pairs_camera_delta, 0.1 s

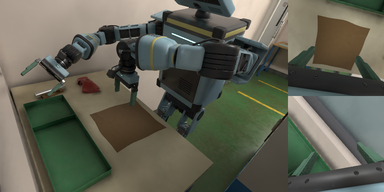R -442 -51 689, -46 72 -52, -60 -68 -41, 110. L -86 -1 729, -15 82 55, -62 -51 60, 110. Base. Camera 1465, 15 -82 -55

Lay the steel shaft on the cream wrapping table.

R: position x=-13 y=+2 z=+55 rotation rx=+0.1 ry=+21.6 rz=-11.3 | L: position x=+0 y=+0 z=+0 rotation rx=+0.0 ry=+0.0 rz=+0.0 | base forward=+0 left=+0 turn_left=+0.0
